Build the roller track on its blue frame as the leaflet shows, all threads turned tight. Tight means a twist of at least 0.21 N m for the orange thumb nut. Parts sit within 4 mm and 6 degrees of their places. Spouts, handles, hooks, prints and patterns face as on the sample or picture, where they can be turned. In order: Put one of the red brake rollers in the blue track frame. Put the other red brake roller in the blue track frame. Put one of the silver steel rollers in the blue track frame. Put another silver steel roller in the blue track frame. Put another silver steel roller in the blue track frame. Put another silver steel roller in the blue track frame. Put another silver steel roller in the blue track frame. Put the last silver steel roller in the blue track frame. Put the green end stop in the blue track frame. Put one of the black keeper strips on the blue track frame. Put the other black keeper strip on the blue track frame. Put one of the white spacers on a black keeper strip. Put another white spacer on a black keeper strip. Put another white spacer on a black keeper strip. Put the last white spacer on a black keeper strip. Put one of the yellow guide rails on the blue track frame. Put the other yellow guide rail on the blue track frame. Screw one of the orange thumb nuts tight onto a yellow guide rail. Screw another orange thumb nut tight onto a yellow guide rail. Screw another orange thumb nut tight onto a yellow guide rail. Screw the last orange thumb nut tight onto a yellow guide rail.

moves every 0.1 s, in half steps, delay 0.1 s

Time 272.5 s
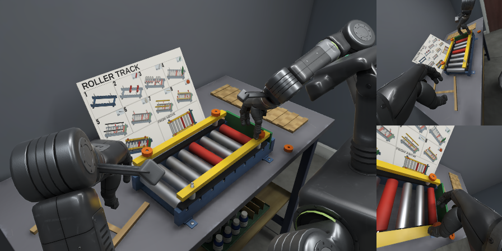C534 R553641457500600500472500596060t519504624i524578625m507578626r490540566l479539560e623579480 L473602350501598517493517402038t515480624i524427625m506427625r490460566l478461560e494618279

R535500520t495512500
R542500500t493508500
R541500484t491502500
R530500470t489495500
R514500461t489489501
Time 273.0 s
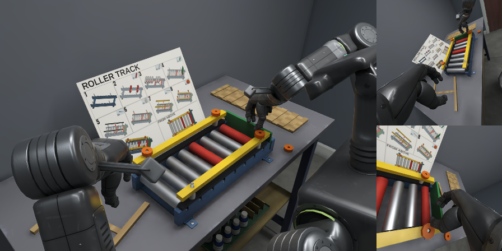C534 R559641461499600500473500596037t522527623i524578625m507578626r490540566l479539560e630581482 L473602351501598517493517402038t515480624i524427625m506427625r490460566l478461560e494618279

R496502460t492485502
R484502463t498483502e463480482
R486502463t504485501
R498500464t508491501
R506498474t508497500
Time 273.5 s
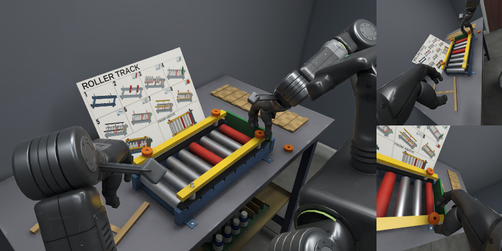C534 R559641453500600500472500596052t507512624i524578625m507578626r490540566l479539560e625578479 L473602350501598517493517402038t515480624i524427625m506427625r490460566l478461560e494619279

Rt504504500
R506500498t502506500
hold
hold
R497498514t500502500
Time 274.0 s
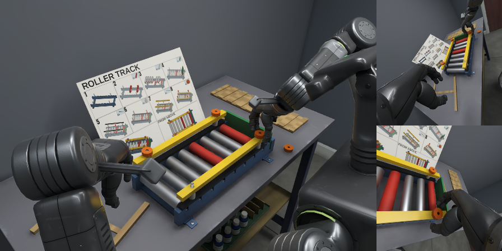C534 R559642450500600500472500596050t515514624i524578625m507578626r490540566l479539560e623576478 L473602350501598517493517402038t515480624i524427625m506427625r490460566l478461560e494619279

R490496527t500501500
R480496529
R473498518
R471498520t501506500
R476498529t502509500
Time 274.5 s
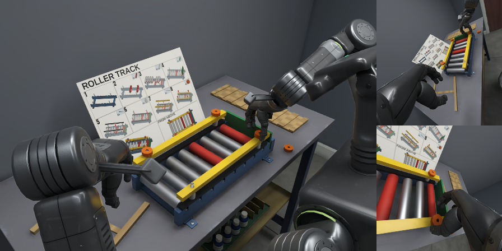C534 R556641453500600500472500596056t513508624i524578625m507578626r490540566l479539560e623578479 L473602350501598517493517402038t515480624i524427625m506427625r490460566l478461560e494619279

R494498538t501511500
R510498539t499512499
R526500532t497511499
R537500518t493507499e536504506
R542500500t493502500
